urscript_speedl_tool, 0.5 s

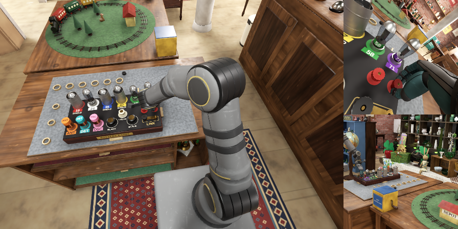R -82 643 476, 0 100 0, 13 0 99, 19, tips 13 23 104, 18 55 105, 3 54 104. Base. Head -9 56. Camera 725, 0 83 56, 100 0 0

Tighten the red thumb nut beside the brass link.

speedl(in_tool([-0.002, 0.001, 0.001, -0.01, 0.01, 2.00]), a=5)
rq_move(242)
set_thumb([0.000, 0.000, 0.000])
set_index([0.000, 0.000, 0.000])
set_middle([0.000, 0.000, 0.000])
set_base([0.000, 0.000, 0.000])
set_head([0.00, 0.00])
